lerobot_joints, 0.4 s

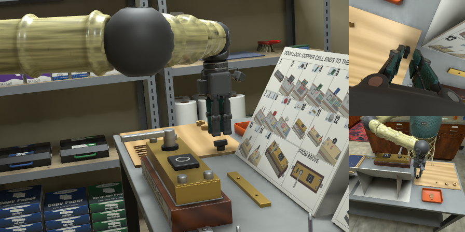R joints 88 24 87 92 -91 -86 63, 775 28 70, -1 0 -100, 8 -100 0, 24. Torso joints 654. Camera 510 -1206 381, 12 97 -21, 99 -14 -8
{"j1.pos": 88.4, "j2.pos": 24.0, "j3.pos": 86.7, "j4.pos": 91.5, "j5.pos": -91.4, "j6.pos": -86.5, "j7.pos": 63.2, "grip.pos": 22, "t1.pos": 654.2}

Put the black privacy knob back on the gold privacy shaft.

{"j1.pos": 86.4, "j2.pos": 24.0, "j3.pos": 87.0, "j4.pos": 91.4, "j5.pos": -93.6, "j6.pos": -85.5, "j7.pos": 63.2, "grip.pos": 22, "t1.pos": 667.3}
